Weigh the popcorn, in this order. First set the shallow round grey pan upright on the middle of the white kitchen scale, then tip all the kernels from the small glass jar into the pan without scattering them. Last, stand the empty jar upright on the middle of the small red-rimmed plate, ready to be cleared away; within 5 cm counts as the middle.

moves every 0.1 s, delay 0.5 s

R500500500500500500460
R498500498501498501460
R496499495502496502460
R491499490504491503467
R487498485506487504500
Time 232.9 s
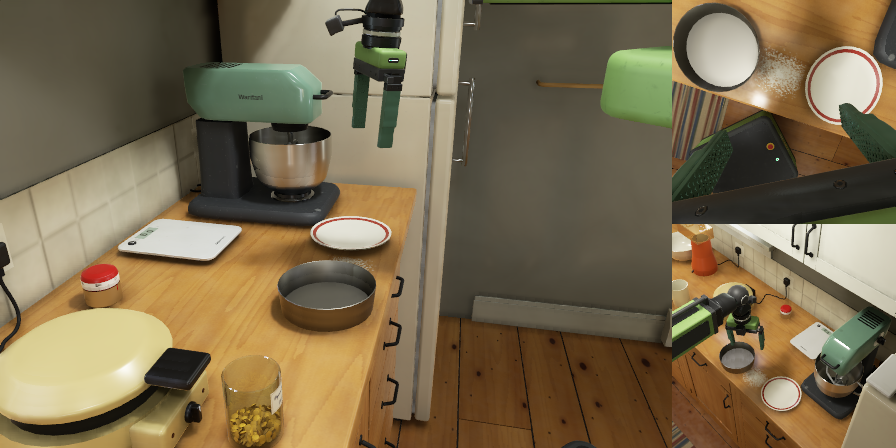C523 R518560486492600504466494594110e548493479

R484497482508483504500
R482496480511480504500
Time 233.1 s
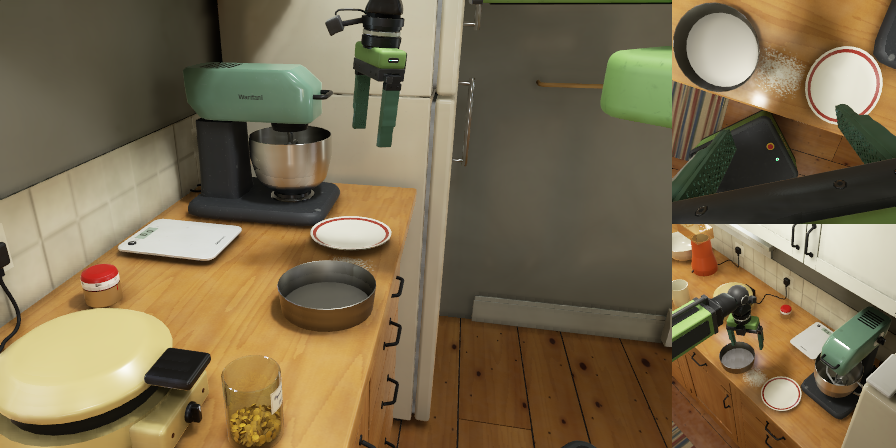C523 R518560486492600504466494594089e548493479

R482495479512479504500
R481494479513479503500
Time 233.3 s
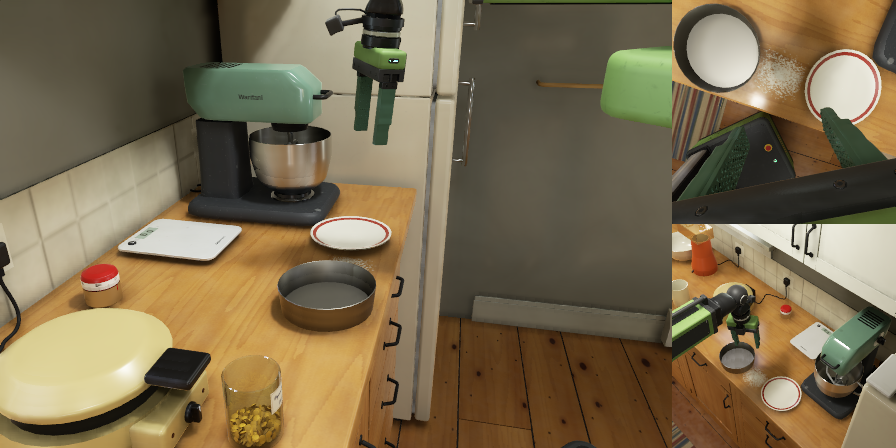C523 R517560484490599505463491592060e548493477

R482494480514479502500
R483493481514479501500
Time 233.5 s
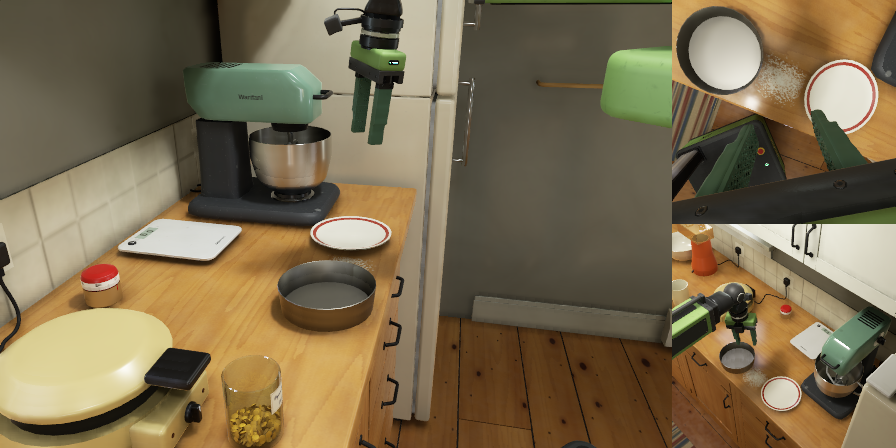C523 R515559482487599508455487588056e548493473

R484492482515479500500
R484491482515480499500
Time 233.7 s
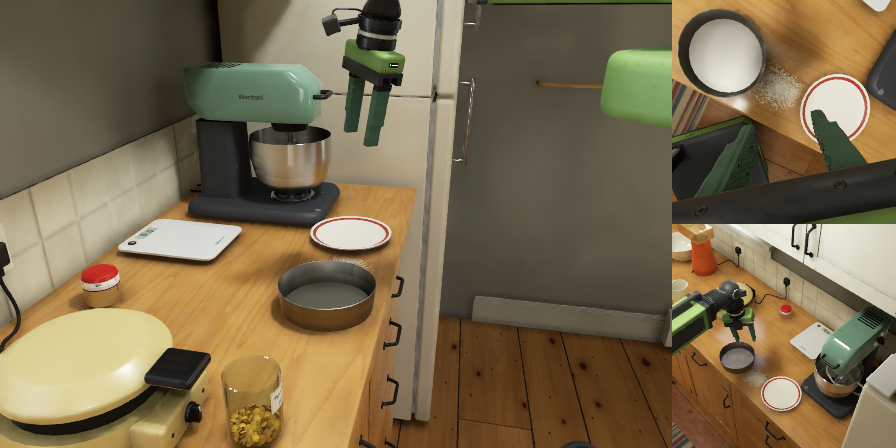C523 R512559478484598513445480581056e547493468

R484490483515480498500
R485489483515481497500
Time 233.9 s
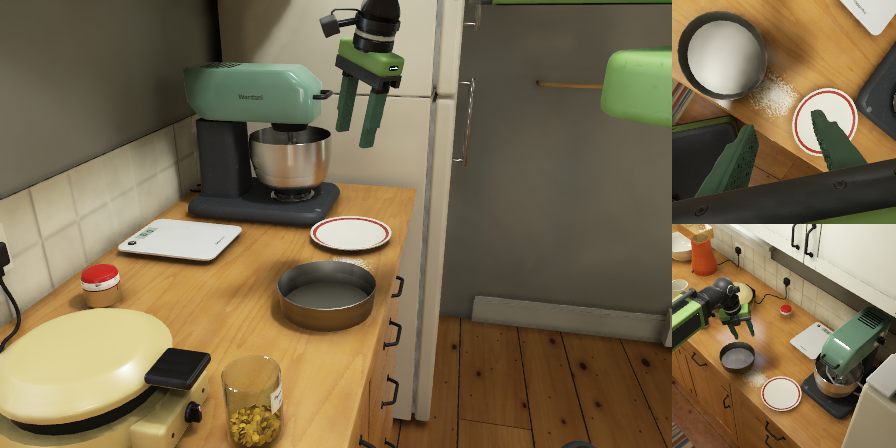C523 R509558475481596518437474573056e547493462

R485489484516481497500
R486488484516481496500
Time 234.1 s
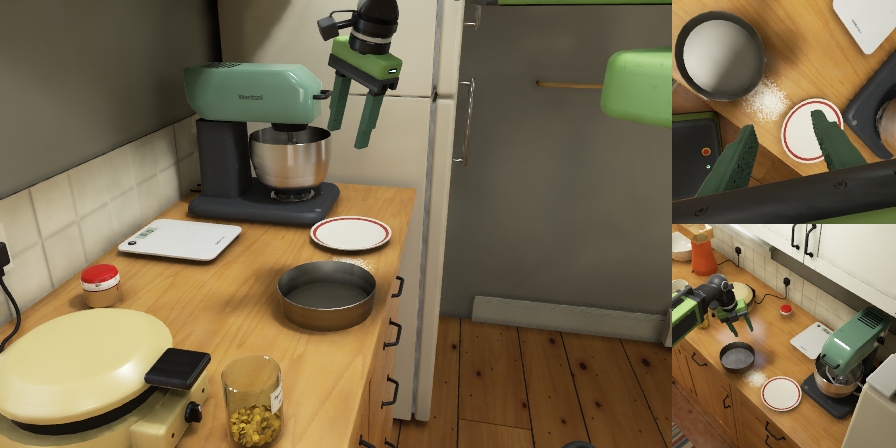C523 R506557472478595524429468562056e546493457

R486488484516481496500
R486487484517482495500
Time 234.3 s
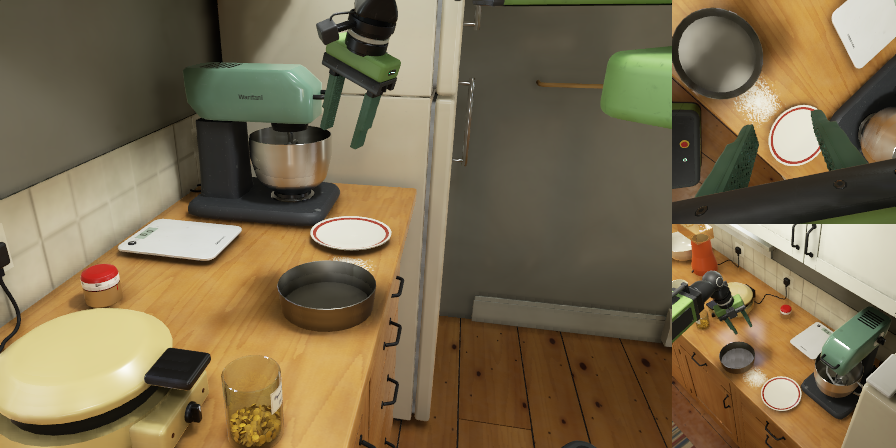C523 R504555469476592530422463551056e545493452

R486486485517482494500
R486486484517482494500
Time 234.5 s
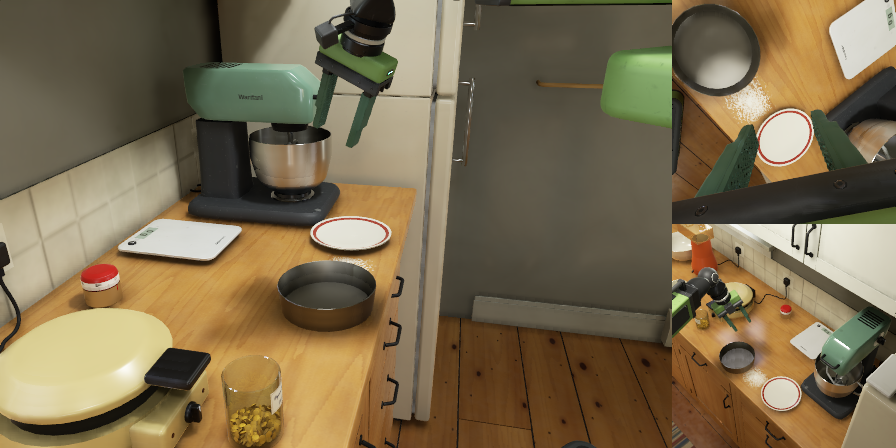C523 R501553466474590535417461539056e543493446

R486485484517483493500
R486484485517483493500
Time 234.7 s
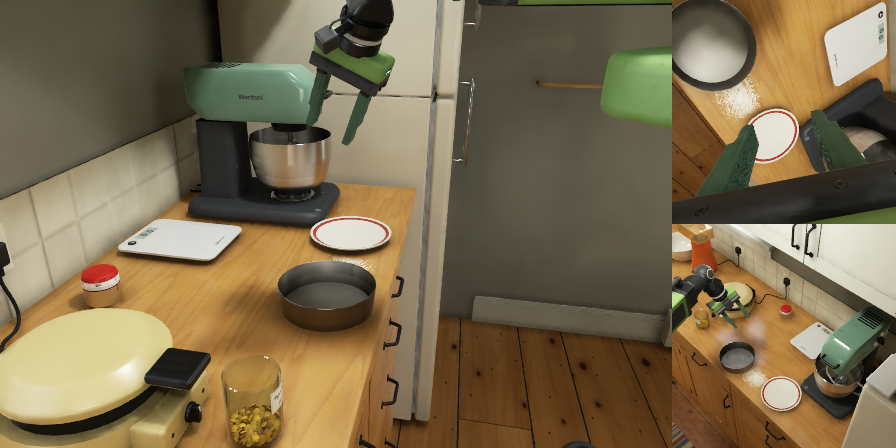C523 R499551464472587540412460526056e542493441

R486483484518484493500
R486482485518484492500
